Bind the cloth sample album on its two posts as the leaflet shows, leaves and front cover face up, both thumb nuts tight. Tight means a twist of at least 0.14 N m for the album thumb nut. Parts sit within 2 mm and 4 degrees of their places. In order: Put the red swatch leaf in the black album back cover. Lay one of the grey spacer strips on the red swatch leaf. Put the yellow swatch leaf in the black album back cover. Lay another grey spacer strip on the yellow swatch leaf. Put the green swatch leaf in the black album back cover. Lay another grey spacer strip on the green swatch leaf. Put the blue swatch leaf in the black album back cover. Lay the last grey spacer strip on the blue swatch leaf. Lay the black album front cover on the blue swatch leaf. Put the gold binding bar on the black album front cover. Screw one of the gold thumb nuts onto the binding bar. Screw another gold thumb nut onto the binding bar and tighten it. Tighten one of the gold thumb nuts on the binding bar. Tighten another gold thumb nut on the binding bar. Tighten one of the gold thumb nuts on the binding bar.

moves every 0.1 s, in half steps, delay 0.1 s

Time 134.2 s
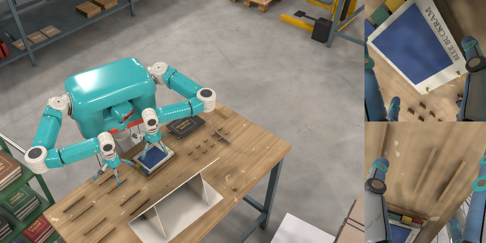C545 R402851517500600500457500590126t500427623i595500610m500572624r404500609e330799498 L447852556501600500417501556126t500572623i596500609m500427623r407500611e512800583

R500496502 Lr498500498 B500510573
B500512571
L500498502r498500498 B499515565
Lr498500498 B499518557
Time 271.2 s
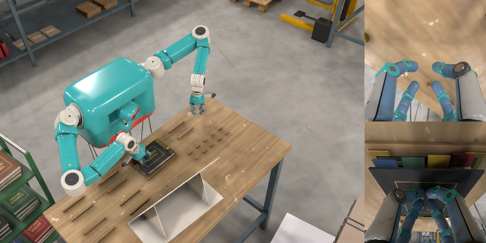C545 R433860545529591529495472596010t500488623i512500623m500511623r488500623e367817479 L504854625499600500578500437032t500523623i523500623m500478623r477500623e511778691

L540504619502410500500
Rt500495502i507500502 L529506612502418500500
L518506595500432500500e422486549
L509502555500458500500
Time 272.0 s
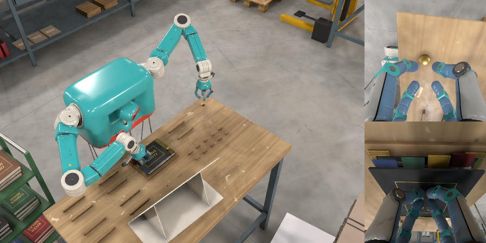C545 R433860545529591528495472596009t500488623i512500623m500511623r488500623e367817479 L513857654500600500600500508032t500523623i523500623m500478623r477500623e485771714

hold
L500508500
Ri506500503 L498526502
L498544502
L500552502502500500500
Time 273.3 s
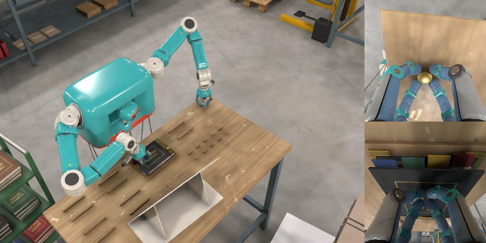C545 R433860545529591529495472596010t500488623i512500623m500511623r488500623e367817479 L513871655500600500600500508020t500516624i517500624m500483624r483500624e493774709

Lt500497498i495500498m500505498r505500498
Lt500492496i488500494m500512494r512500494
L498500502t500487492i481500488m500519488r519500488
L498492500t500486492i479500488m500520488r520500488
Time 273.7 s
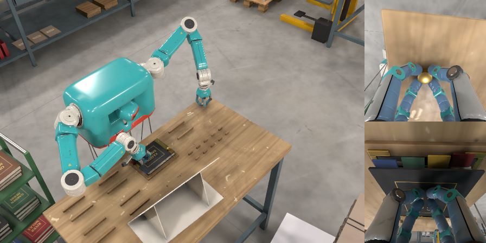C545 R433860545529591529495472596009t500488623i512500623m500511623r488500623e367817479 L513871655500600500600500508017t500515623i515500623m500484623r485500623e493773709

L498474500i480500489
L500452500i481500489
L500448500
Rt500496503 L498458500
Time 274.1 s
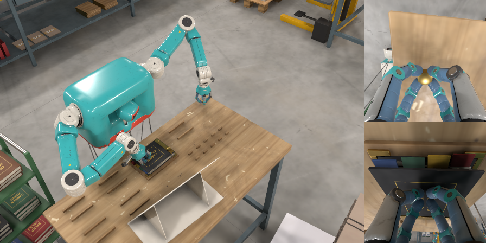C545 R433860545529591529495472596010t500488623i512500623m500511623r488500623e367817479 L513865655500600500600500508015t500514623i514500623m500485623r486500623e490772711

L498472500
Ri506500503 L500486500
Rt500495502
hold
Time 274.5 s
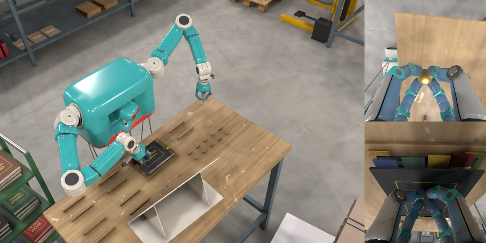C545 R433860545529591528495472596009t500489623i512500623m500511623r488500623e367817479 L513860655500600501600500508015t500514623i514500623m500485623r486500623e487771712

R500508502502500502500
hold
hold
L499496482
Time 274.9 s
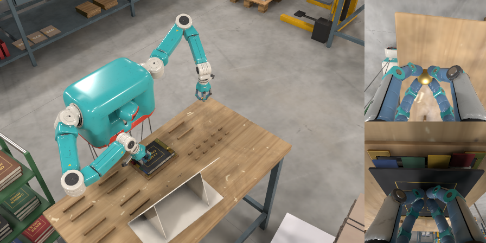C545 R433860545529591529495471596009t500489623i512500623m500511623r488500623e367817479 L513860655500600501600500508015t500514623i514500623m500485623r486500623e487771712

L495494458
L488490425500498500500
L480486399500494500500
Ri505500503 L468484386500494500500
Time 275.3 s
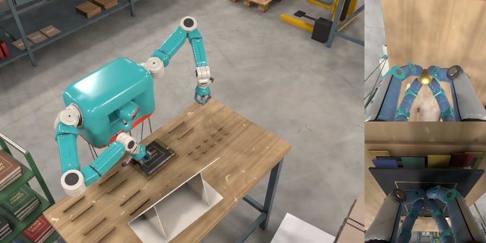C545 R433860545529591529495471596009t500489623i512500623m500511623r488500623e367817479 L511859643500600500600500509015t500514623i514500623m500485623r486500623e494773708

L458486383500496500500
Rt500494502 L445488388e583524391
L433490393500502500500e574518379
L423490398500504498500e563514368
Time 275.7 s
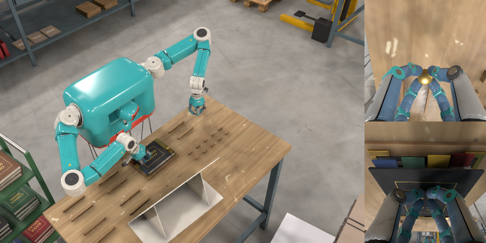C545 R433860545529591529495471596010t500488623i511500624m500511623r488500623e367817479 L500857618500600500599500511015t500514623i514500623m500485623r486500623e513779689

L416490405500504500500e546516354
Rt500495502i506500502 L408488411500506500500e532512351
R498506500 L403486418e516508348
L399482422500502500500
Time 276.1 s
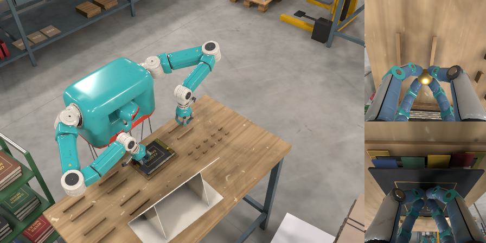C545 R433860545529591529495471596010t500488623i511500623m500511623r488500623e367817479 L481855598500600500600500507015t500514623i514500623m500485623r486500623e523782658

Ri507500502 L397478424
L397478424
L404480428498500500500
L420486436e449490394
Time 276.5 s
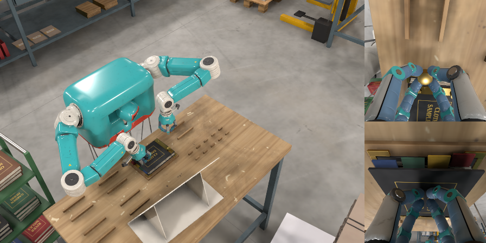C545 R433860545529591529495471596009t500489623i512500623m500511623r488500623e367817479 L459851582500600501600500507015t500514623i514500623m500485623r486500623e519783625

Ri506500503 L440492449500502500500e460494423
L467494471
Rt500495503 L489496491
hold
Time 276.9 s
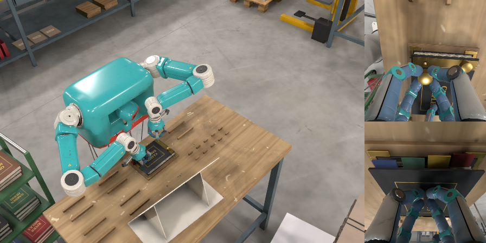C545 R433860545529591529495471596009t500489623i512500623m500511623r488500623e367817479 L448850573500600501600500506015t500514623i514500623m500485623r486500623e511782608

hold
L500516500498500500500
L500534502
L500532502
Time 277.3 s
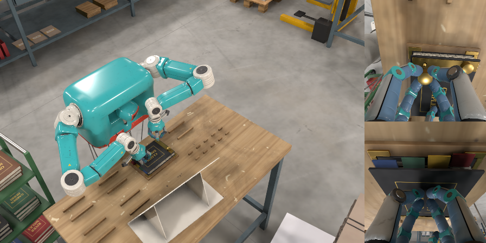C545 R433860545529591529495471596009t500489623i512500623m500511623r488500623e367817479 L448853573500600500600500506015t500514623i514500623m500485623r486500623e511783608

L500518502
L500508500
Ri506500503 L500506502
L500506500
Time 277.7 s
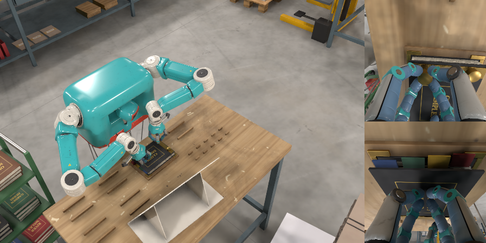C545 R433860545529591529495471596009t500489623i512500623m500511623r488500623e367817479 L449857573500600500600500506015t500514623i514500623m500485623r486500623e511787607

L500508500
L500506500
L500502500
hold
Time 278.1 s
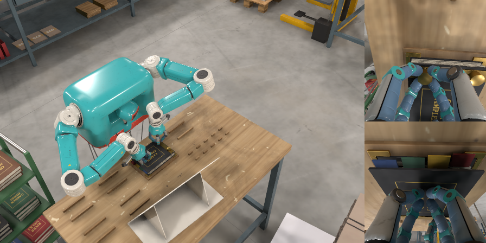C545 R433860545529591529495471596009t500489623i512500623m500511623r488500623e367817479 L449860573500600500600500506015t500514623i514500623m500485622r486500623e511788607

L500498500m500518490
hold
hold
L500498500500542500500m500517491r518500490
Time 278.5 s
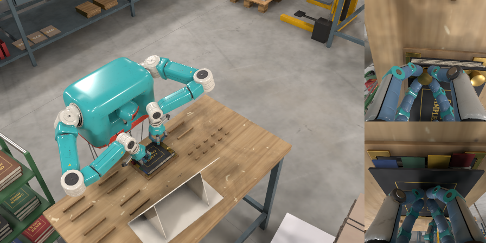C545 R433860545529591529495471596009t500489623i512500623m500511623r488500623e367817479 L449860573500600500600500506015t500514623i514500623m500485622r486500623e511788607

L500498500500586500500t500488493i482500490
Rt500494502 L500498500500606500500t500489494m500516492r517500491e500492500
L500498498500610500500i483500491
L500498498502612500500
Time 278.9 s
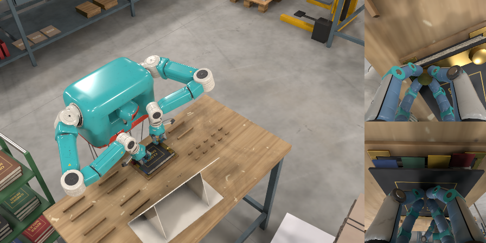C545 R433860545529591529495471596009t500489623i512500623m500511623r488500623e367817479 L449860573500600499586500448015t500514623i514500623m500485623r486500623e511788607

L500498500502612500500r516500491
L500498498500612502500e496494498
L500498498500612502500
L500498498500612500500
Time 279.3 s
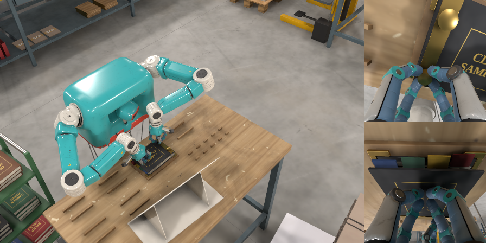C545 R433860545529591529495471596010t500488623i511500623m500511623r488500623e367817479 L449860573500600500520500402015t500514623i514500623m500485623r486500623e511787607

L500498498500612500500
L500498500500612500500
L500498500500610500500e500496500
Rt500495503 L500498498500610502500
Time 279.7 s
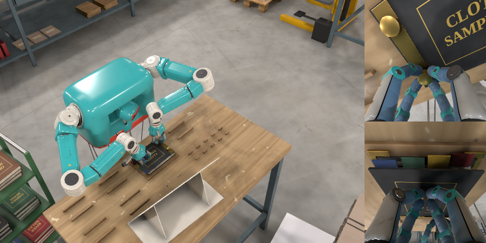C545 R433860545529591529495471596010t500488623i511500623m500511623r488500623e367817479 L448860573500600499442500419015t500514623i514500623m500485623r485500623e510787606

L500498498500612502500
Ri507500502 L500498500500612500500e500494500
L500498500500612500500
L500498500500612500500
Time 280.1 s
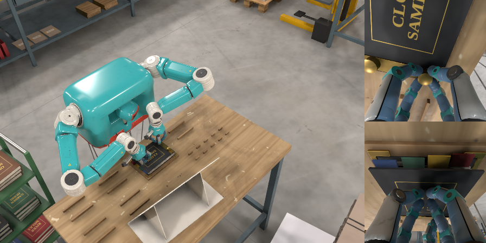C545 R433860545529591529495471596009t500489623i512500623m500511623r488500623e367817479 L448860573500600499401500487015t500514623i514500623m500485623r485500623e510786606

L500498500500612500500e500496500
L500498500502612500500
L500498500502612500500
L500498500500610502500e500496502
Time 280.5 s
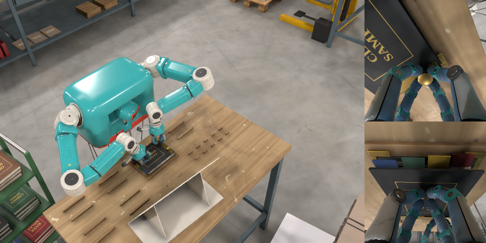C545 R433860545529591529495471596009t500489623i513500623m500511623r488500623e367817479 L448860573500600500424500564015t500514623i514500623m500485623r485500623e510785606

L500498500500610502500
Rt500494502i505500503 L500498500500612500500
L500498500500612500500
L500498500500612500500i484500491m499515492e500496500
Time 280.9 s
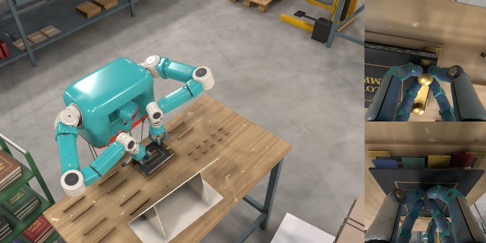C545 R433860545529591529495471596009t500489623i512500623m500511623r488500623e367817479 L448860573500600499495501600015t500514623i514500623m500485623r485500623e510784606

L500498500500612500500
L500498500500612500500
L500498500502604500500e496496496
L500498500502568500500
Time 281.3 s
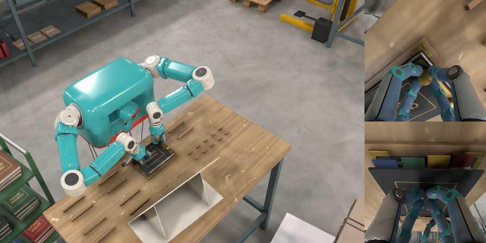C545 R433860545529591529495471596010t500488623i512500623m500511623r488500623e367817479 L449860573500600499569501572015t500514623i514500623m500485623r485500623e510784607

L500498500500528500500
hold
L500498500500502500500
hold
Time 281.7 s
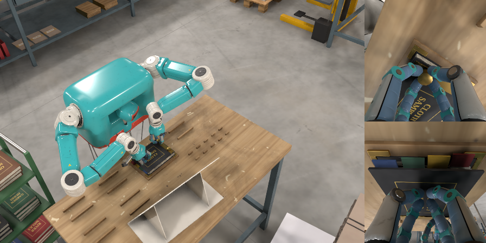C545 R433860545529591529495471596010t500488623i512500623m500511623r488500623e367817479 L449860573500600499583500555015t500514623i514500623m500485623r485500623e510783606

hold
Rt500495503 Lt500492496i488500494m499511495r513500494
Lt500497499i496500498m500504498r504500498
Lt500501500i501500500m500499500r499500500
Rt500495502 Lt500502500i502500500m500498500r498500500
Lt500503500i503500500m500497500r497500500
Ri505500502 Lt500504500i504500500m500496500r496500500
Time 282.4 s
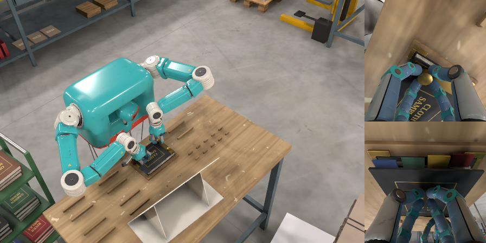C545 R433860545529591529495471596009t500489623i512500623m500511623r488500623e367817479 L449860573500600500583500555019t500516623i516500623m500483623r484500623e510784606

Lt500505500i506500500m500495500r495500500
Li507500500
L498498500
Lt500501500i505500500
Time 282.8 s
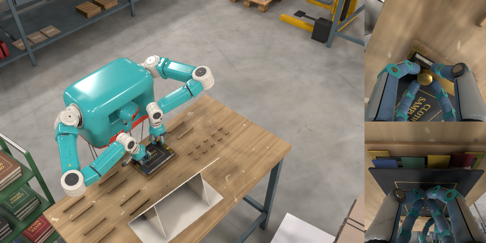C545 R433860545529591529495471596009t500488623i512500623m500511623r488500623e367817479 L449860573500600500583500555028t500521623i521500623m500479623r480500623e510784606

Li503500501r498500501
L500490500
L502486498500492500500
L502488498500456500500i499500500
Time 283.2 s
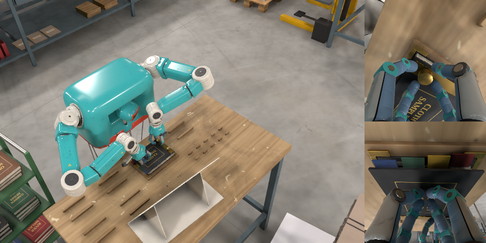C545 R433860545529591529495471596009t500489623i512500623m500511623r488500623e367817479 L449859573500600500583500555030t500522623i525500623m500478623r478500623e510783606

L500492500500416500500i497500500
L498496500500396498500
L498496500500390498500
L500496500498388500500e500494502
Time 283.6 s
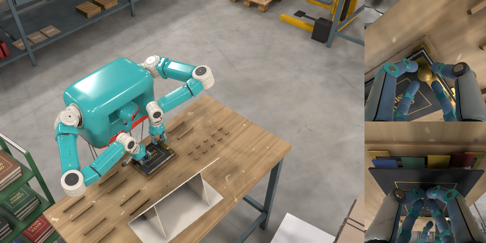C545 R433860545529591529495471596009t500489623i512500623m500511623r488500623e367817479 L449858573500600500545500589030t500522623i523500623m500478623r478500624e510783606

L502498502498388500500
L500498502500388500500
L498498500500386500500
L498496500500386498500
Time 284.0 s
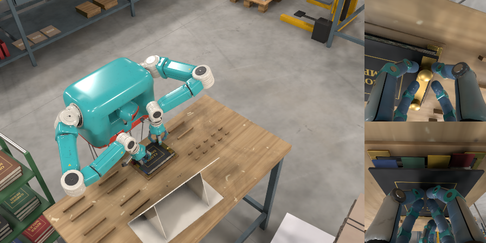C545 R433860545529591529495471596009t500489623i512500623m500511623r488500623e367817479 L449858573500600500465500594030t500522623i522500623m500478623r478500624e510783607

L500496500500388498500e498496498
L500496500500388500500
L500498500498388500500
L500498500498388500500
